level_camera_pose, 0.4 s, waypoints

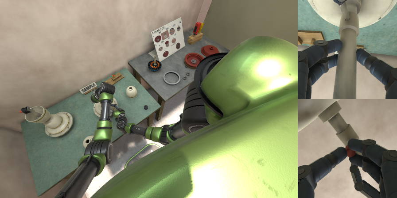R -325 810 391, -82 -3 57, -48 -50 -72, 1, tips 0 -9 144, 12 9 146, -12 9 146. L -378 753 424, -33 85 41, -77 1 -64, 16, tips 0 18 144, 12 -15 146, -12 -14 145. Base. Camera 951, 0 87 48, 100 0 0
R419702348418497557452450428001t500500500i500500500m500500500 L406688356467585541423501436016t500500500i500500500m500500500 B500500500

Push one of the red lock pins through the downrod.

R417702349417498556453451427000t500510495i500491496m500491496 L406688356467585541423501436001t500475489i500521490m500521490 B501500500
